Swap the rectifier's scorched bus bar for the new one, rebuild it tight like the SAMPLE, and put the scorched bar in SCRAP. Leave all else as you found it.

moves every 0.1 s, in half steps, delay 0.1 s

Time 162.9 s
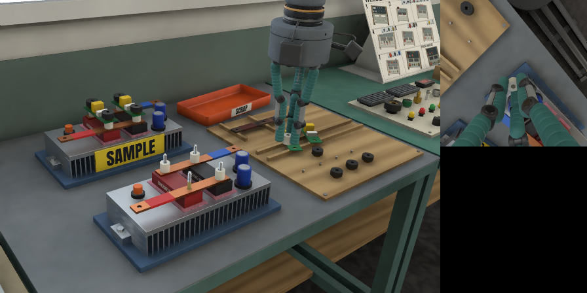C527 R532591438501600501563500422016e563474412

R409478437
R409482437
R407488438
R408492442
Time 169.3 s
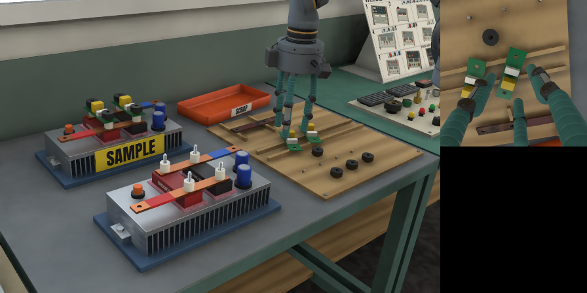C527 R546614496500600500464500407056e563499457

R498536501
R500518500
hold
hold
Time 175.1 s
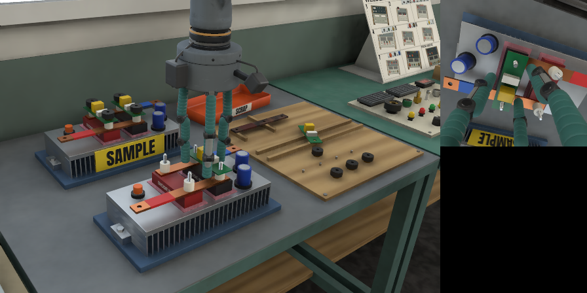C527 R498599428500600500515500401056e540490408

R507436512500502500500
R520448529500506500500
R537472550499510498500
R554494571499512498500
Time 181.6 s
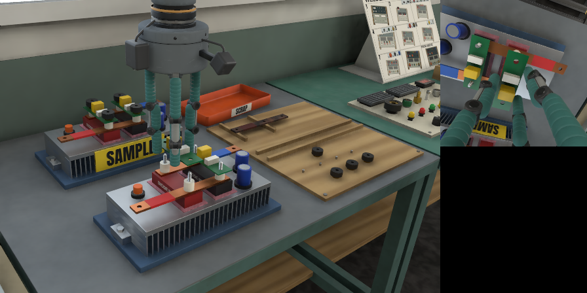C527 R485590418501600500515500401044e535491403

hold
R500510500
R500518500
R501520502
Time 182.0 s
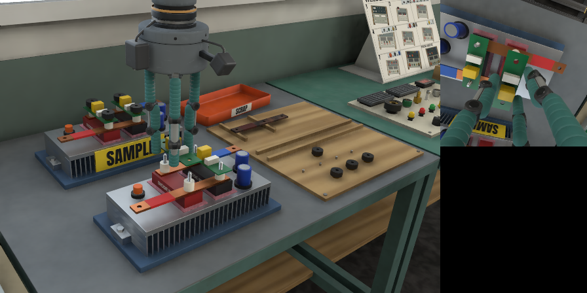C527 R485591418500600500515500401044e535491403

R501518502
R500516500
R499514498
R500514500
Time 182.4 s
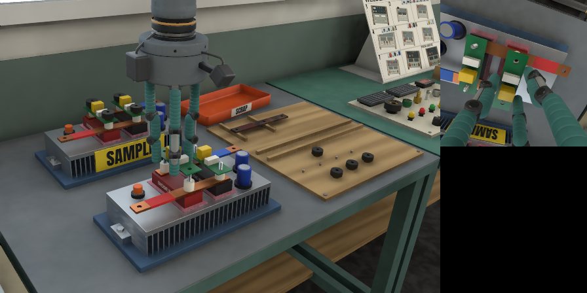C527 R485595418500600500515500401044e534493403

R500514500
R502516499
R500516500
R500510500
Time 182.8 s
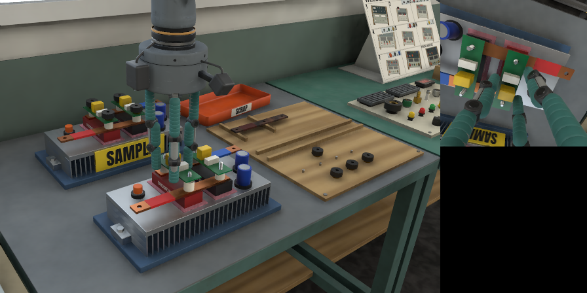C527 R485598418500600500515500401044e533494403

hold
hold
R500502500500500500510
R500502500500500500509
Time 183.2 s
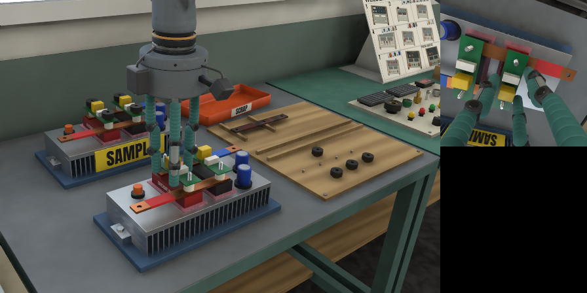C527 R485600418500600500515500401044e533495403

hold
hold
R500482500
R500450500
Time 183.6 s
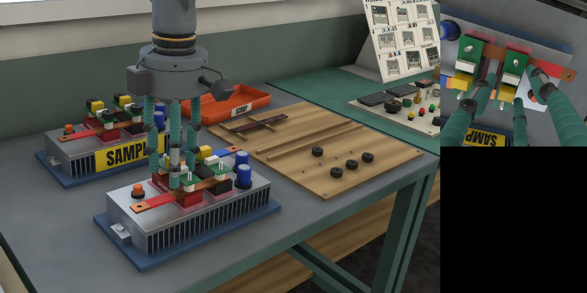C527 R485600418500600500515500401053e533495403

R511436506500498500500
R531446518500496500500e534468499
R553468531500492500500
R573486542500488500500
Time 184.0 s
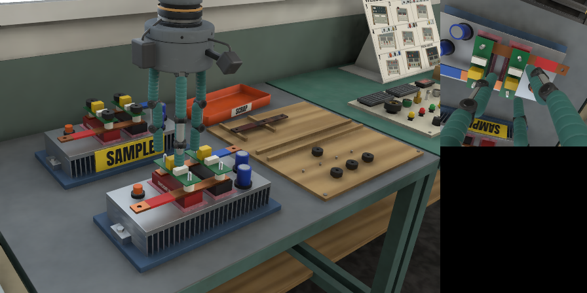C527 R488589420499600500516500401053e538489403

R584498551499486498500
R589506555499486498500
R588512553501486497500
R590514553501486497500
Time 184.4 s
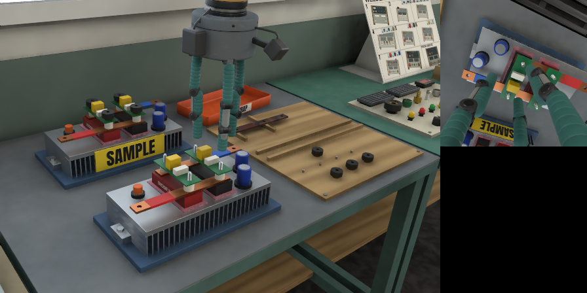C527 R505588430499600500526500403053e549481407

R588516553501486497500
R588520553499486498500
R588522553499486498500
R587522552501486497500
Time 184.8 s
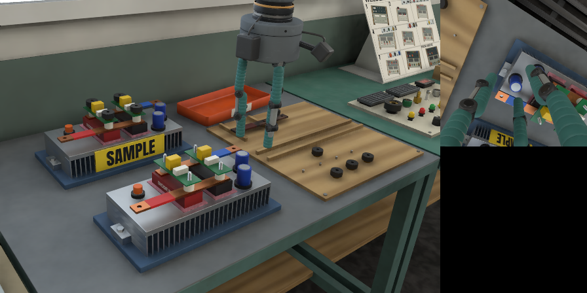C527 R524591441499600500537500407053e557477414

R587522552502486499500
R587524552500486500500
R585526552499486498500
R584528551501486497500
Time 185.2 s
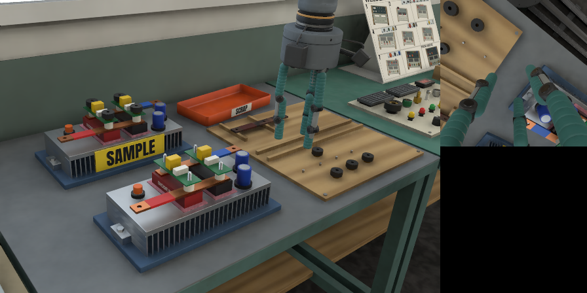C527 R543596452499600500546500411053e565476423

R584530551501486497500
R586532550502486499500
R582532549500488500500
R579534548499488498500
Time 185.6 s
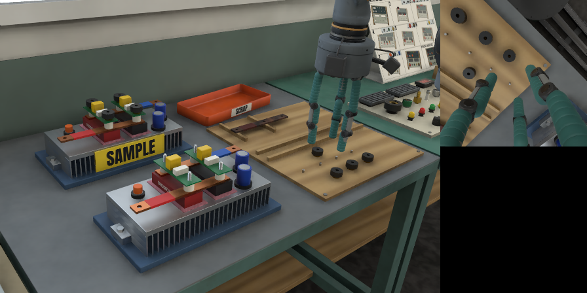C527 R562603463499600500556500417053e573478436

R566534541501490497500
R545532527502492499500
R527522513
R510510505
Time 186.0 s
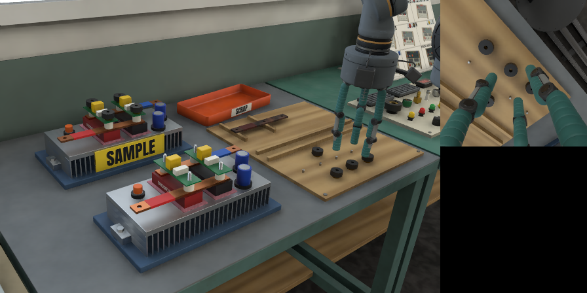C527 R576610471499600500562500422053e580482449

hold
hold
R500500500
R500512500500500500484
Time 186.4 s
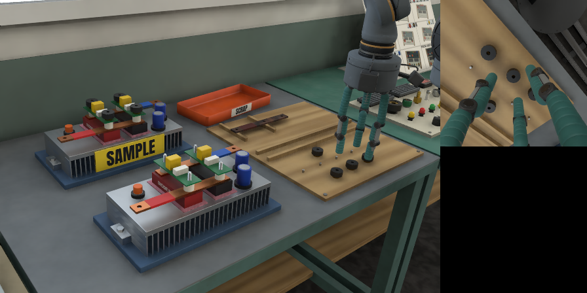C527 R577612472500600500562500422053e581483451

R500532500
R500542500
R500538500
R500524500
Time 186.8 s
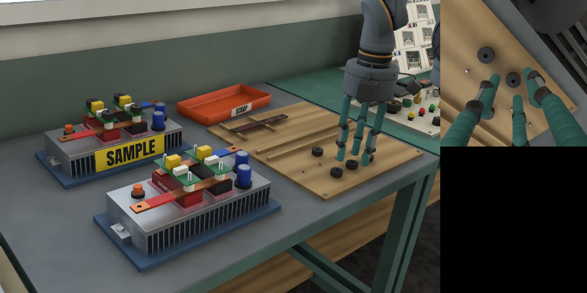C527 R577617472500600500562500422038e580487455

hold
hold
hold
hold
R500500500500498500482
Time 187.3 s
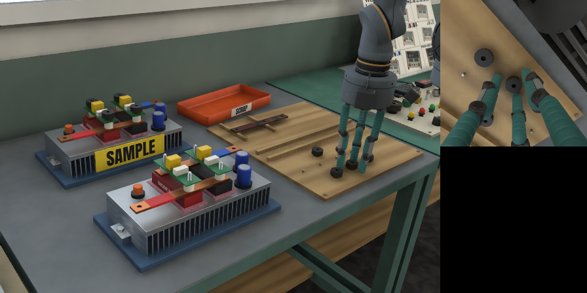C527 R577620472500600500562500422037e580490457

hold
hold
hold
hold
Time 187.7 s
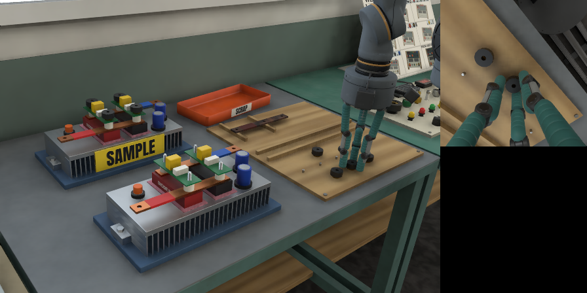C527 R577620472500600500563500422024e580490457

hold
hold
R500500500500500500494
R500484500
R500452500
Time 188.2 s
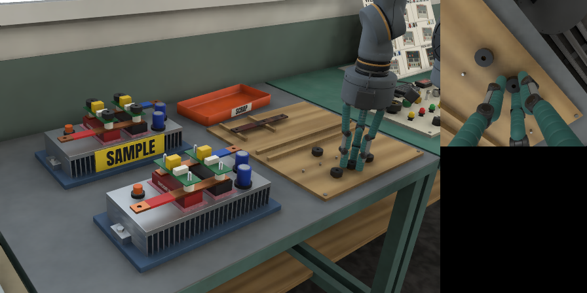C527 R577620472500600500563500422023e580490457

R491430493
R473426481
R452434465
R432444454499500498500
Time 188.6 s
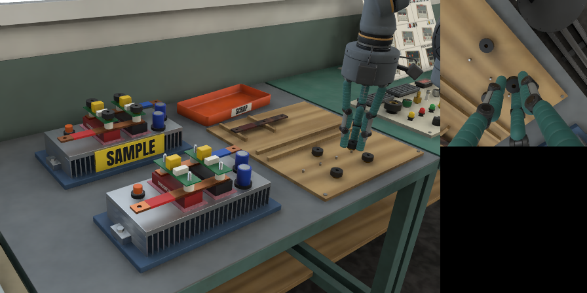C527 R574606469499600501563501422023e579480446

R422454445
R416462441
R414468439
R416472439
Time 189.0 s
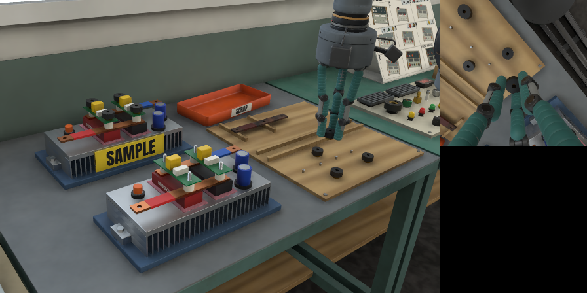C527 R557596458501600501563500422023e572474429

R414476439
R414478441
R416480439
R414482439
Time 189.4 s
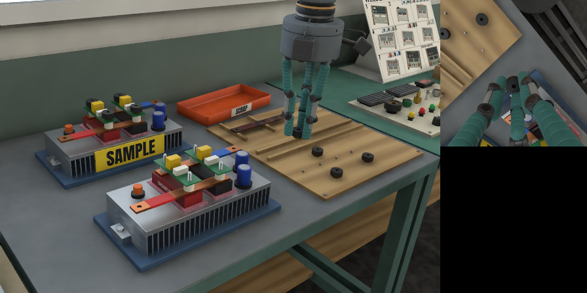C527 R538591445501600501563500422023e566473417

R414484439
R414486439
R414490439
R417494442
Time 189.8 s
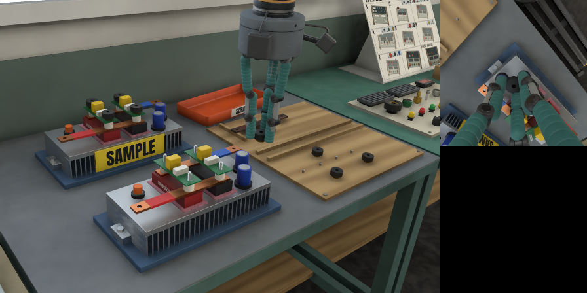C527 R519587432501600501563500422023e558475408

R429500451
R447506463
R468506478
hold
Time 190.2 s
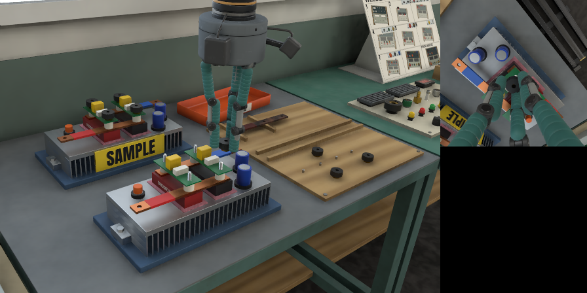C527 R505588422501600501563500422023e550479403

hold
R501500502
hold
R500506500
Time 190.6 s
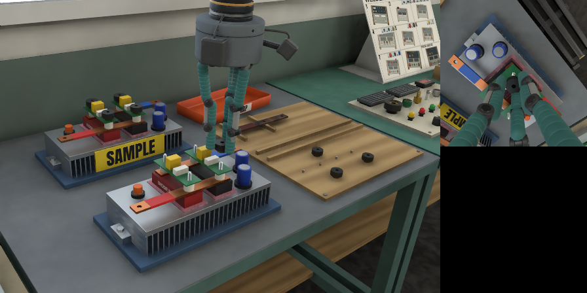C527 R505588422500600500563500422023e549480403

R501516502
R501522502
R500518500
R500518500
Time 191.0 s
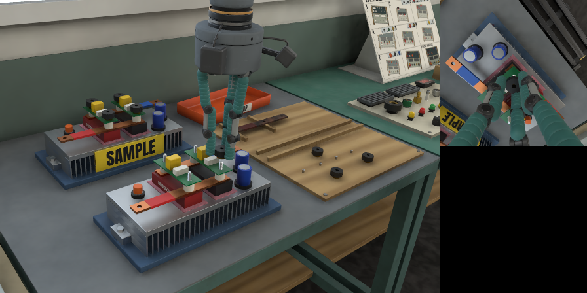C527 R505591422500600500563500422023e547481403

R500524500
R500524500
hold
R500502500
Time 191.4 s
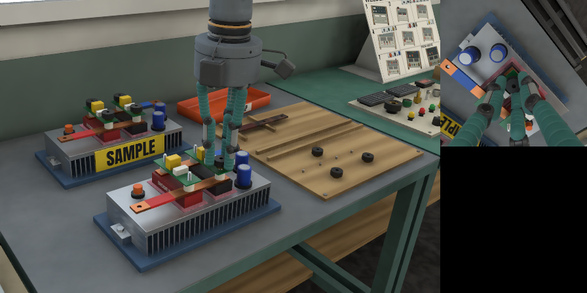C527 R505595422500600500563500422023e545483404

hold
hold
R500502500500500500518
hold
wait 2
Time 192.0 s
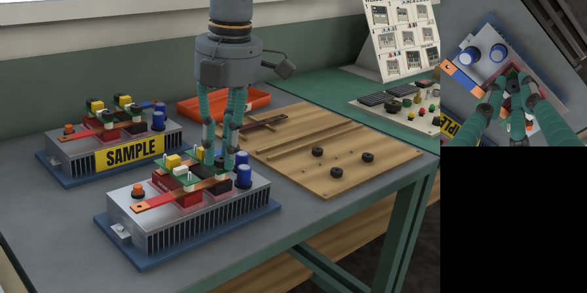C527 R505595422500600500563500422027e545483404

hold
hold
R500500494
R500500483
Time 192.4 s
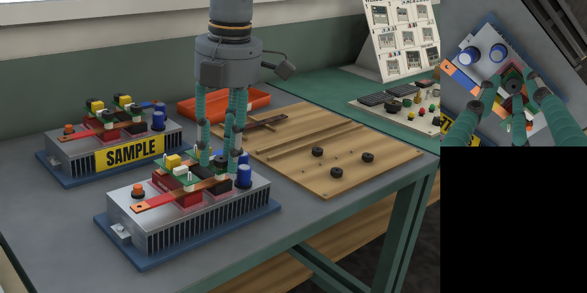C527 R505596422500600500563500422041e545483404

R503500471
R511500463
R507500457
R486500454
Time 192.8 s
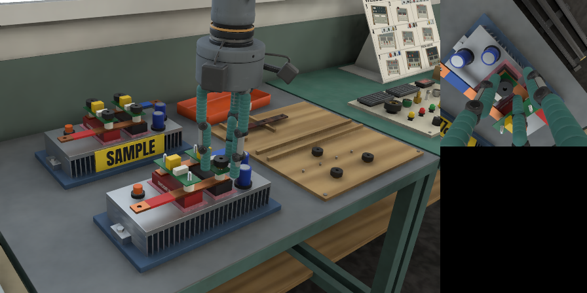C527 R506596418500600500562500422042e546482401

R489500468
R516500496
R526500528
R499498556
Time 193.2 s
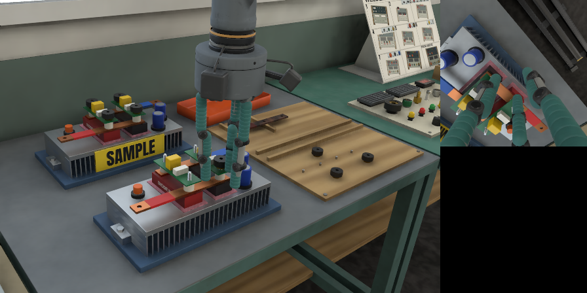C527 R506596411500600500563500422041e547481397

R473500552
R468502521
R488500492
R511498479
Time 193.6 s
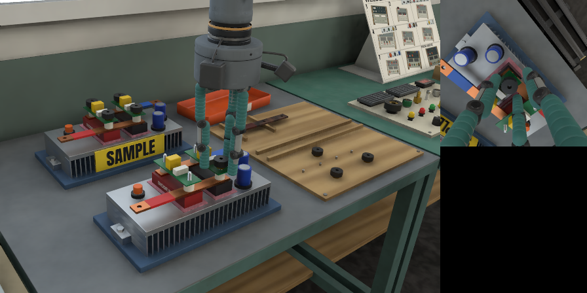C527 R504596420500600500563500422041e545483403

R519498471
R511498463
R495500461
R482500464
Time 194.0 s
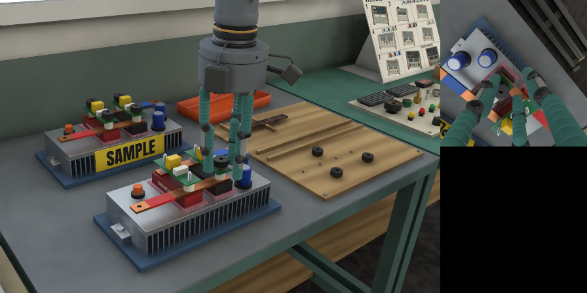C527 R507596416500600500562500422042e546482400

R490500480
R520500501
R528500528
R498498555
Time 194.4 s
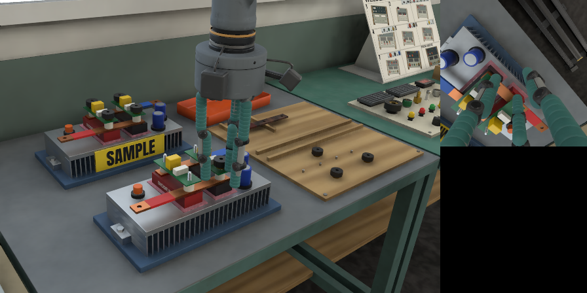C527 R506596412500600500563500422041e547481397

R474500553
R469502521499500498500
R487502490
R510498477
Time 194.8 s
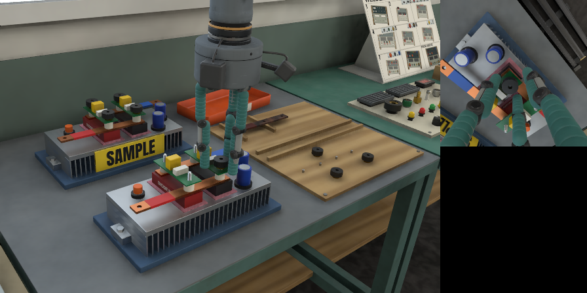C527 R504596421500600500562499422041e545483403

R519498471
R511498463
R495500461
R480500467
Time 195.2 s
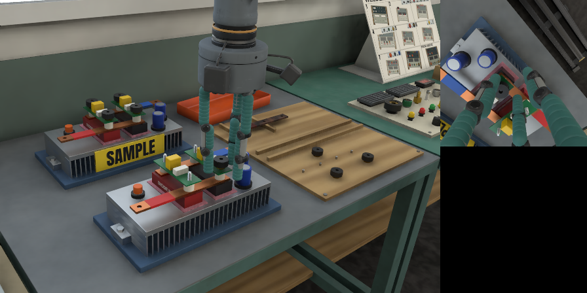C527 R507596416500600500562500422042e546482400

R491500482
R522500500
R527500526
R498498555
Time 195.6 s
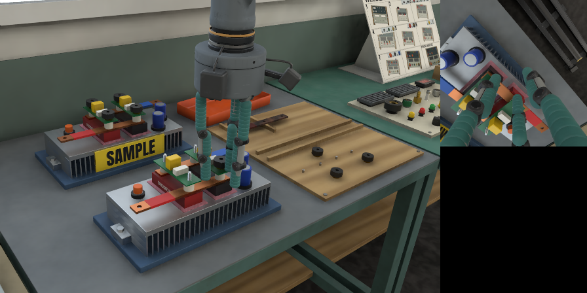C527 R507596412501600500563500422041e547481397

R472500554
R468502523
R487500490
R510498477
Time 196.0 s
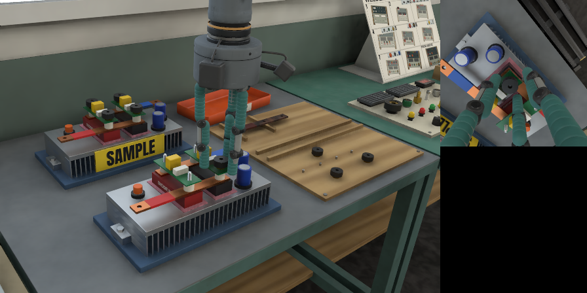C527 R504596421501600500562499422041e545483403

R519498471
R511498463
R495500461
R482500464
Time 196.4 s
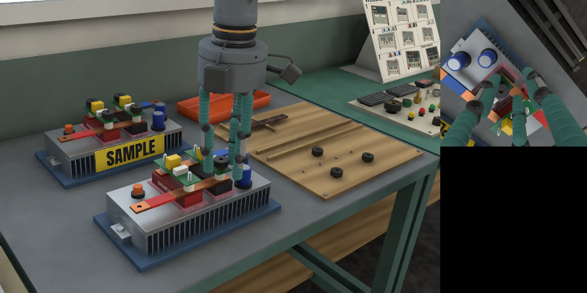C527 R507596416500600500562500422042e546482400

R490500480
R522500500
R528500528
R498498555
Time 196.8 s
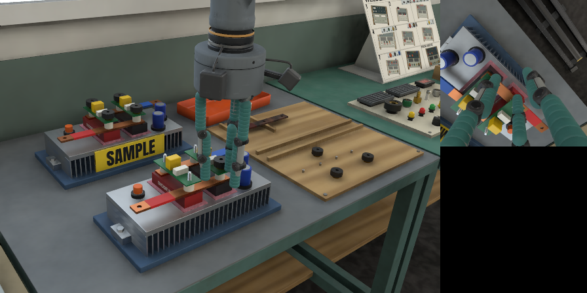C527 R506596412501600500563500422041e547481397

R472500554
R468502523
R487500490
R510498477e508498477
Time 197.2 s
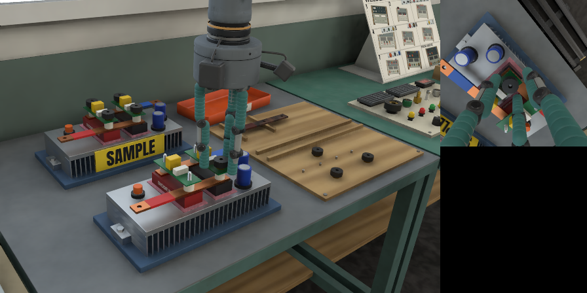C527 R504596421501600500563499422041e545483404

R519498471
R513498463
R497500460
R480500467
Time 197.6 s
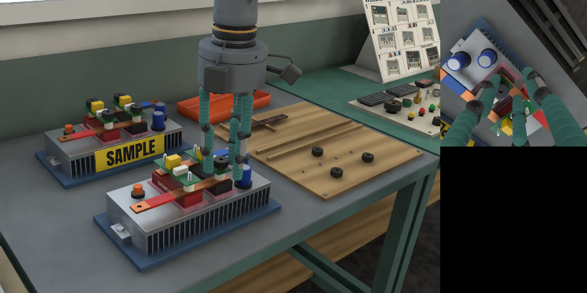C527 R507596416500600500562500422042e546482399

R490500480
R522500500
R528500528
R498498555
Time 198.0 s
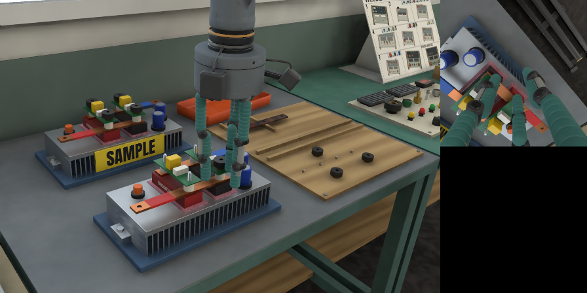C527 R507596412501600500562500422041e547482397

R477500556
R482502531
hold
hold
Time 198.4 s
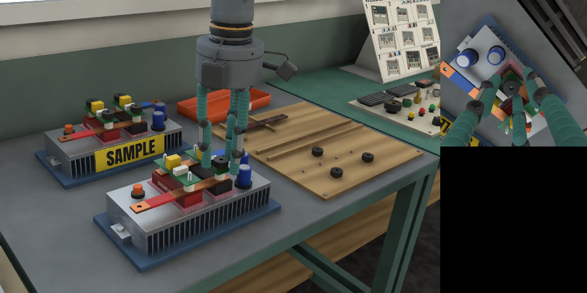C527 R505596421501600500563499422041e546483403

hold
R490500497
R485500489
R499500481
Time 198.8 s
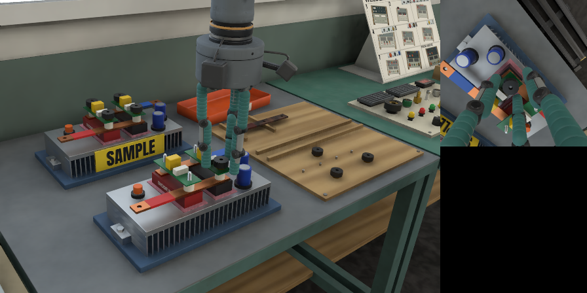C527 R505596421500600500563500422041e545483403

R515500477
R515500468
R505500459
R489500461
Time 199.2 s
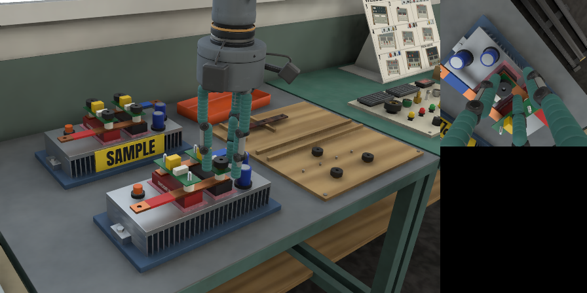C527 R506596417500600500562500422042e546482400

R482500471
R505500491
R531500514
R516498541
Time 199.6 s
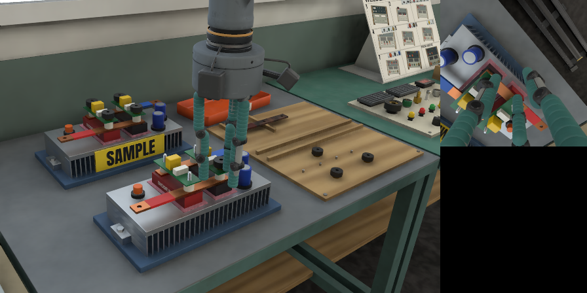C527 R505596411500600500563500422041e546482396

R482500559
R467502541
R476502505
R500500483
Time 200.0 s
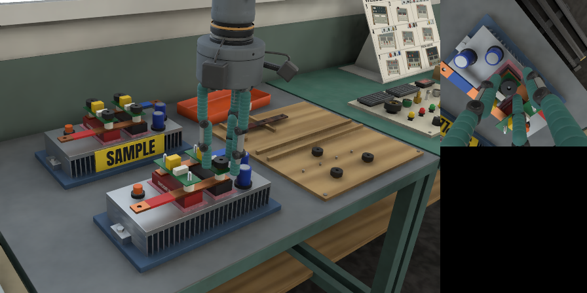C527 R505596421500600500562500422041e545483403

R518500476
R516498466
R504498460
R487500462
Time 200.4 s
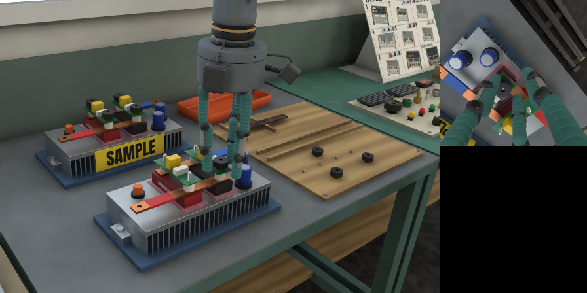C527 R506596417500600500562500422042e546482400

R480500471
R505500491
R533500513
R516498541
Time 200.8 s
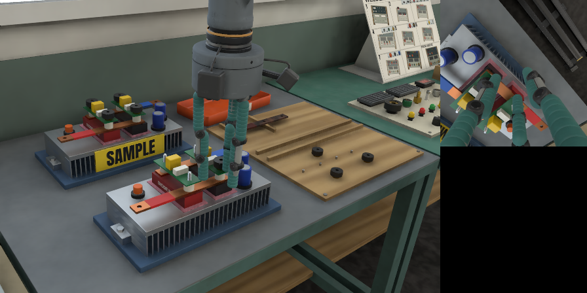C527 R505596411500600500563500422041e546482397

R482498559
R467502541
R476504505
R499500481
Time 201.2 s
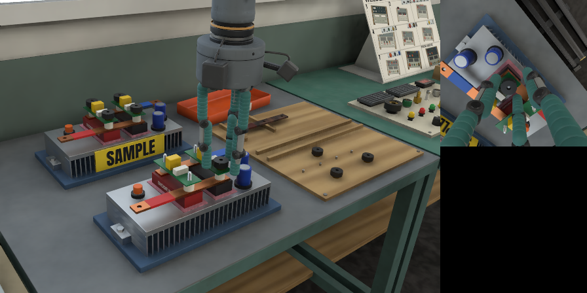C527 R505596421500600500562500422041e545483403

R518498476
R517498467
R504498460
R487498462
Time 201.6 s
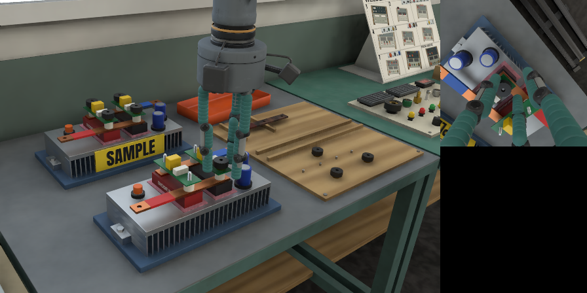C527 R506596417500600500562500422042e546482400

R482498471
R505500491
R531500514
R516498541
